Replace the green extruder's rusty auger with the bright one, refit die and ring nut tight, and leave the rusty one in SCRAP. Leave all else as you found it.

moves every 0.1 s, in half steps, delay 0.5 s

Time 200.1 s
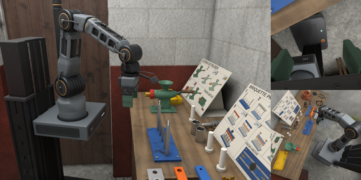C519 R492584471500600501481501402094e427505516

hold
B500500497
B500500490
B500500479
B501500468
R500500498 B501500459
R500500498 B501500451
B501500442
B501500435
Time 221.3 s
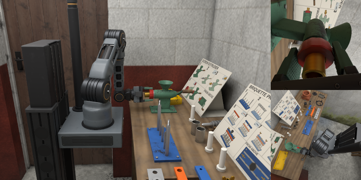C519 R523613573600500506497413549059e470529558

R500504498378502494500
R501502496378500494500
R501502496378502494500
R501502496378502492500
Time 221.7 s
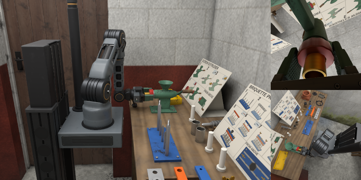C519 R523613573600500506494495600059e470529558

R501502496378502492500
R501502494378502492500
R501502494378502492500
R501500494388502493510
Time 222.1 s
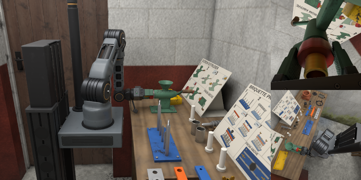C519 R523613573600500507495567574059e470529558

R501500494428500494509
R501500494472500498500
hold
hold
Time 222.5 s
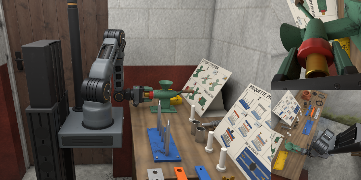C519 R523613573600501506500600494059e469529558

R500500500
R500500500508500499500
R500500500550500503500
R500500500596500507500
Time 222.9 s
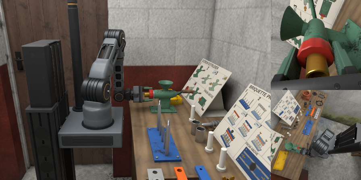C519 R523613573600501506502588452064e469529558

R500500500618500508500
R500500500620500506500
R500500500620500506500
R500500500622500508500
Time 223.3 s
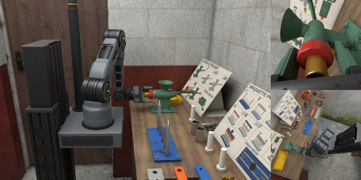C519 R523613573600500506502594466068e470529558

R500500500622498508500
R500500500622500506500
R500500500620500508500
R500500500620500508500
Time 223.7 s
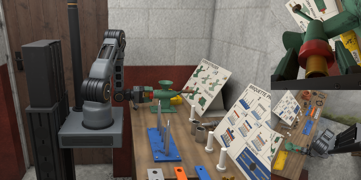C519 R523613573600500506497592540068e470529558

R500500498622500508500
R500500500622500506500
R500498500622500506500
R500500500622500506500
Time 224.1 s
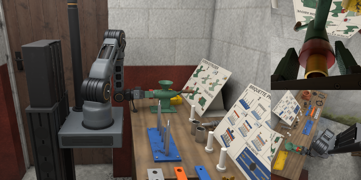C519 R523613573600500506494526596068e470529558

R500500500620500508500
R500500500620498508500
R500498500622498508500
R500500498614500507460
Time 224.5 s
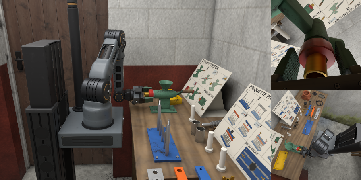C519 R523613573600500506495441581068e470529558

R500500498572500504460
R500500500526500501460
R500500500504500501460
R500500500500500500490
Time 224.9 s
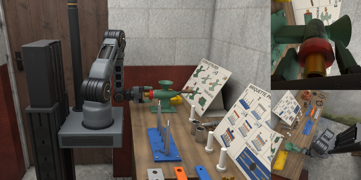C519 R523613573600500506499400505068e470529558

R500500500500500500490
R500500500500500500490
hold
hold
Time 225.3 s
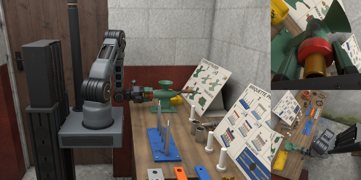C519 R523613573600500506502407463060e470529558

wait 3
R500500500450500497500
R500500500400500495500
R500500500380500492500
R500500500380500492500
R500502500378502492500
R500502500378502492500
R500502500378500492500
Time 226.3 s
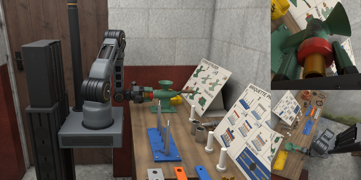C519 R523613573600500506501401486059e470529558

R500504498378500494500
R498504498378500494500
R498504498378500494500
R499504496378502494500
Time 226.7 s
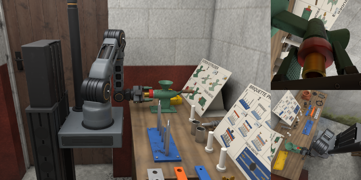C519 R523613573600499506496426567059e469529558

R499504496378502494500
R499504494378502492500
R499504494378502492500
R499502494378502492500
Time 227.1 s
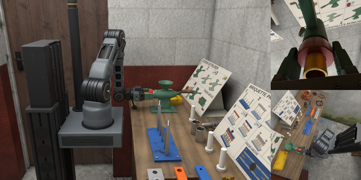C519 R523612573600500507493506600059e469529558

R499502494378502494500
R499502494378502492500
R499500494386502493510
R499500494428502494509
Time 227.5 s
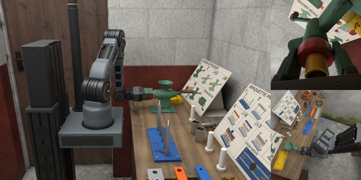C519 R523613573600500507496582558059e469529558

R499500494474502499500
R499500496496502499500
R500500498
hold
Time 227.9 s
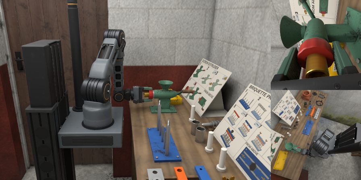C519 R523613573600501507501596473059e469529558

R500500500508500501500
R502500500550500503500
R504500501596500505500
R504500501618500508500
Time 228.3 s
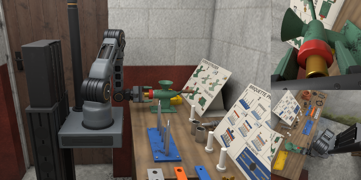C519 R522613573600501506502588453068e469529558

R504500499620498508500
R504500499620498506500
R504500501622500506500
R504500501622500508500
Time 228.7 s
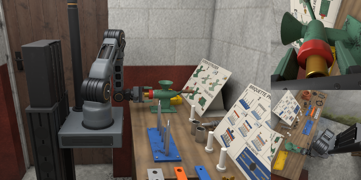C519 R523613573600500506501597475068e469529558

R504500501622500508500
R504500501620500508500
R504500501620500506500
R504500499622498506500
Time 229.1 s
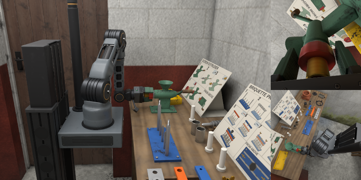C519 R524613573600500506496580559068e470529558

R504500499622498508500
R504500499622500508500
R504498501622500508500
R504500501620500508500
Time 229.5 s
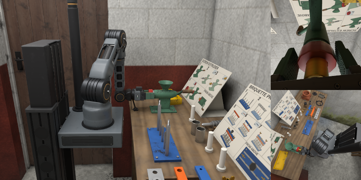C519 R524613573600500506494504600068e471529558

R504500499620500508500
R504500499622500506500
R504500501614500507500
R508500501572500506500
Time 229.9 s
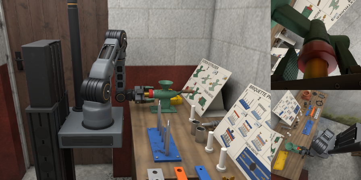C519 R525613573600500506496425566068e471529558

R510500501526500501460
R506500501504500501460
R502500500500500500460
R502500498500500500460
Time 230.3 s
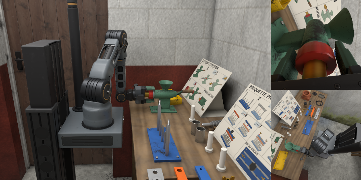C519 R526613573600499506500401483068e472529558

R502500498500500500460
R502500498500500500490
R502500498500500500490
R502500498498500500490
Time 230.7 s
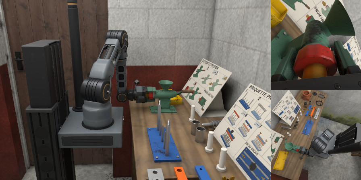C519 R527613573600500505502407462061e473529557

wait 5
R500500498450500495500
R500500498402500493500
R500500498380500492500
R500500498378500492500
R500502498376502491500
R500502498376502491500
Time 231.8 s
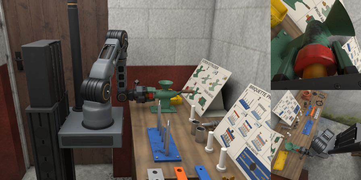C519 R527613573600500506502407463059e473529557

R500504498376500491500
R500504498378500492500
R499504496378500492500
R499504496376502491500
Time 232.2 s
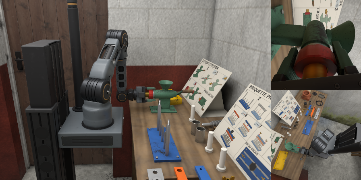C519 R527613573600500506497408539059e473529557

R499504494376502491500
R499504494376502493500
R499504494376502493500
R499504492376502491500
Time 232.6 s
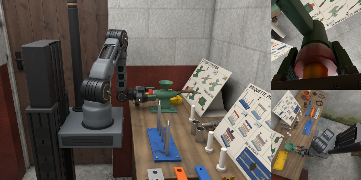C519 R527612573600500506494472596060e473529557

R499504492376502491500
R499502492378502492500
R497502492378500494500
R497500492384500494512
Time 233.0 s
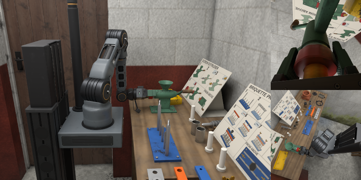C519 R527613574600500507494557582060e472529557

R499500492426500496500
R499500492472502498500
R499498492494502499500
hold
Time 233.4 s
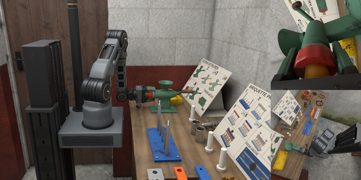C519 R527613574600500506500600507059e472529557

hold
R498500500504498501500
R490502501516498500500
R478502501530500502500
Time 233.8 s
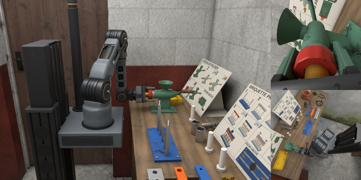C519 R527613573600501505502588453066e472529557

R466500499544500504500
R460498497552500503500
R464500495548500502500
R472500498538500503460
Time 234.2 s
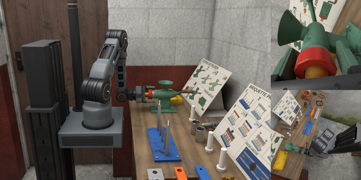C519 R527613573600500506502589454071e472529557

R484500498522500501460
R494500499508500501460
hold
hold
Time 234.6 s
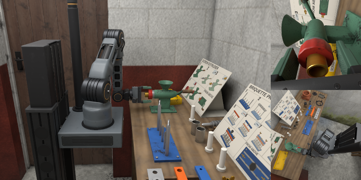C519 R520613573600500506501598482071e467529558

R502500500500500500460
R502500500500500500460
R500500500500500500460
R500500500500500500462
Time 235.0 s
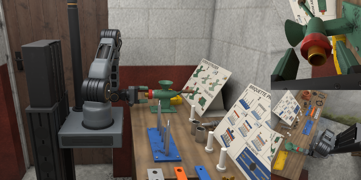C519 R516613572600501506499600500071e464529559

hold
R498500500
R494500499
R488500498
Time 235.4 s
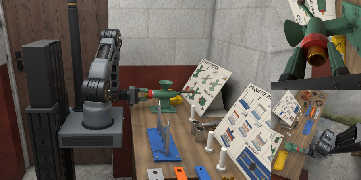C519 R516613572600501506499600500039e464528559

R486500498
R486500500
hold
hold
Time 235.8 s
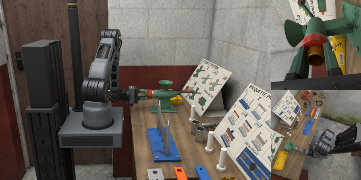C519 R516613572600501506499600500030e464528559

R500500500500500500500
hold
hold
hold
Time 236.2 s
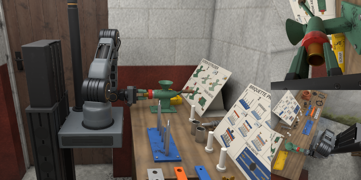C519 R514613572600501506499600500030e462528559

R492500499
R482500500
R468500498
R456498496
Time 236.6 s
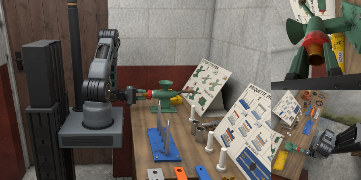C519 R513613572600500506500600500030e462529560

R446498495500504500500
R445500493501510504500
R453502486501522510500
R467504477502536516500
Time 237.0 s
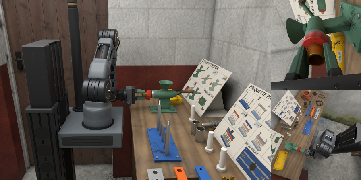C519 R512613572600501506499600500030e460529560

R482506469505550525500
R491508462508562529500
R495510459512568532500
R495510461516570532500
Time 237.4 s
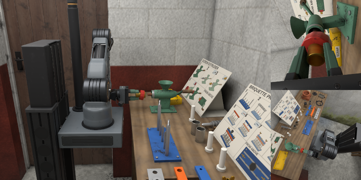C519 R501613571600502503498600500030e451528560

R495508463520572529500
R493508465523572527500
R492508469527572524500
R494508471530572518500
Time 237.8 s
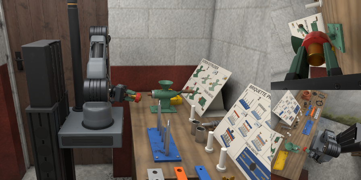C519 R496615565593519470482598507030e450524556

R498508473532570514500
R503506480533570510500
R508504485535570507500
R512504489536570503500
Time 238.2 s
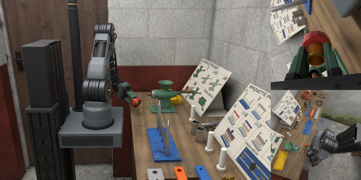C519 R494617557561544434471590533030e459520551

R513504492535570497500
R517504494533570492500
R521504495532568488500
R521504495530568484500
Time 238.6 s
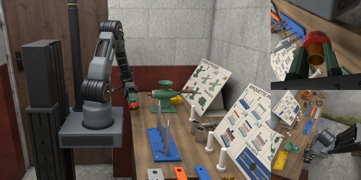C519 R493619552516566426487575564030e468517543

R521502497529570480500
R525502497526570475500
R527502496522568473500
R527502494520568470500
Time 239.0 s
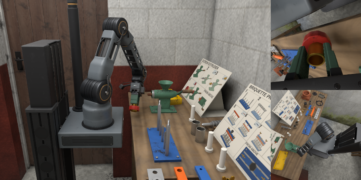C519 R496620550483583447527556579030e473513533

R527504492516566470500
R527508494512562471500
R521516495507548477500
R515522496504534484500
